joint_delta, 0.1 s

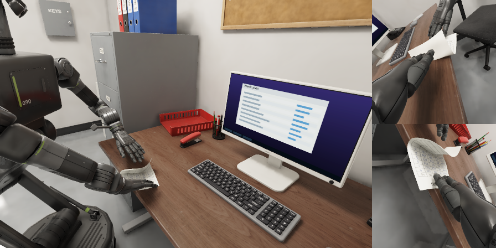R joints 95 30 -140 87 -21 4 94, 505 -134 716, 19 -4 -98, 29 96 1, 30, tips 56 104 75, 27 143 97, 4 153 102, -17 142 101, -40 123 85. L joints 12 40 -41 123 23 -55 24, 374 98 749, 9 -16 -98, -84 52 -16, 26, tips 55 -104 74, 26 -140 102, 5 -150 105, -17 -142 101, -40 -123 85. Torso joints 266. Camera 749 -666 1285, -10 91 -39, 99 12 2

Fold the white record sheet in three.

R508483479497507497511485t500500500i501496505m499495505r499502497l500500500 L508520517497534500503499t500500500i500500500m500500500r500500500
